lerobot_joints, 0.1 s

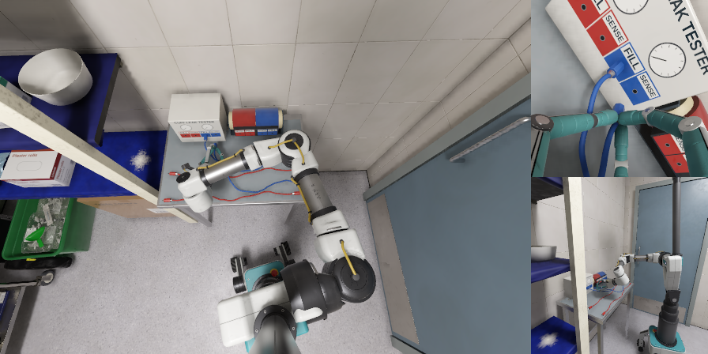R joints 94 4 -98 100 -154 107 -12, 660 65 66, 85 -26 -46, -4 -89 44, 2, tips 0 -9 199, 4 2 198, -7 6 200. Torso joints 246. Base. Camera 150 -18 943, 34 -10 -93, -28 -96 0
{"j1.pos": 94.4, "j2.pos": 4.5, "j3.pos": -98.0, "j4.pos": 99.6, "j5.pos": -153.6, "j6.pos": 106.6, "j7.pos": -12.2, "grip.pos": 1, "thumb_x.pos": 0.0, "thumb_y.pos": -8.7, "thumb_z.pos": 198.8, "index_x.pos": 4.3, "index_y.pos": 2.3, "index_z.pos": 197.6, "middle_x.pos": -6.9, "middle_y.pos": 6.4, "middle_z.pos": 199.5, "t1.pos": 246.2, "forward.pos": 0.0, "left.pos": 0.0, "turn_left.pos": 0.0}

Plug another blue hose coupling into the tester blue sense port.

{"j1.pos": 94.7, "j2.pos": 3.6, "j3.pos": -99.6, "j4.pos": 98.8, "j5.pos": -154.8, "j6.pos": 106.9, "j7.pos": -10.9, "grip.pos": 0, "thumb_x.pos": 0.0, "thumb_y.pos": 2.8, "thumb_z.pos": 194.6, "index_x.pos": -7.0, "index_y.pos": -3.7, "index_z.pos": 192.7, "middle_x.pos": 7.5, "middle_y.pos": -4.9, "middle_z.pos": 192.5, "t1.pos": 247.0, "forward.pos": 0.0, "left.pos": 0.0, "turn_left.pos": 0.0}
